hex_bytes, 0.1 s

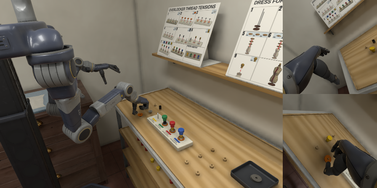R -56 553 971, -4 100 7, 68 -2 74, 24, tips 16 20 106, 16 74 107, 7 44 74, -10 40 66, -21 39 60. L -231 388 1188, 45 87 21, -78 50 -37, 96, tips 15 12 123, 21 -106 124, 4 -106 125, -13 -107 122, -28 -104 102. Base. Camera 589, -3 41 91, 100 8 0

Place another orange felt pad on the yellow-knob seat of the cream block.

7EF7FF807800800800BF9800800800800800800800800800800800800800800800800800800800800800000800800800800800800800800800800800800800800800800800800
